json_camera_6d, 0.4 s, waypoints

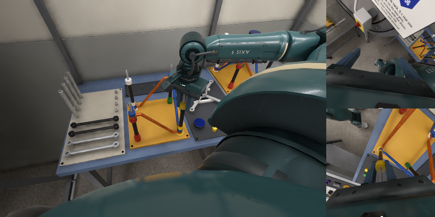R 72 -11 534, 0 67 74, -80 -44 40, 25. L -292 198 -132, -35 26 90, 68 -60 43, 110. Base. Head -42 48. Camera 559, 0 -67 -74
{"right": {"position": [0.072, -0.011, 0.534], "rotation": [-0.593, 0.597, -0.540, -0.805, -0.440, 0.398], "gripper": 0.025}, "left": {"position": [-0.292, 0.198, -0.132], "rotation": [-0.651, -0.758, -0.033, 0.676, -0.599, 0.430], "gripper": 0.110}, "base": [0.000, 0.000, 0.000], "head": [-0.733, 0.838]}

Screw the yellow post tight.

{"right": {"position": [0.071, -0.012, 0.533], "rotation": [-0.995, 0.077, -0.069, -0.103, -0.738, 0.667], "gripper": 0.000}, "left": {"position": [-0.292, 0.199, -0.132], "rotation": [-0.651, -0.758, -0.033, 0.676, -0.599, 0.430], "gripper": 0.110}, "base": [0.001, 0.000, 0.000], "head": [-0.730, 0.838]}
